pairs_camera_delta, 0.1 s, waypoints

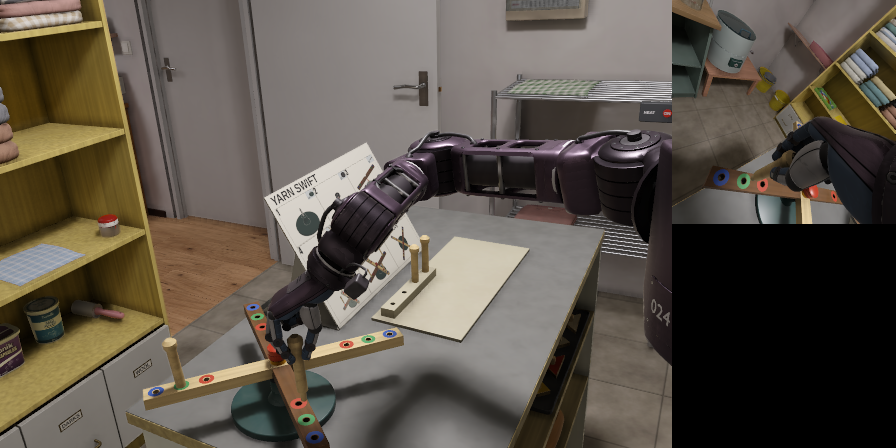R -51 171 832, 8 92 38, -99 5 9, 7, tips 12 30 104, 20 48 105, 5 51 105, -8 36 47, -18 35 42. Base. Camera 666, -7 -92 -38

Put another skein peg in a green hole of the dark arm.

position x=+0 y=+12 z=+1 rotation rx=-0.2 ry=-0.1 rz=+0.1 grip=-7 thumb thumb_x=+2 thumb_y=+15 thumb_z=-5 index index_x=-2 index_y=-7 index_z=-3 middle middle_x=+0 middle_y=-8 middle_z=-4 ring ring_x=+0 ring_y=+0 ring_z=+0 little little_x=+1 little_y=-1 little_z=+1 | base forward=+0 left=+0 turn_left=+0.0
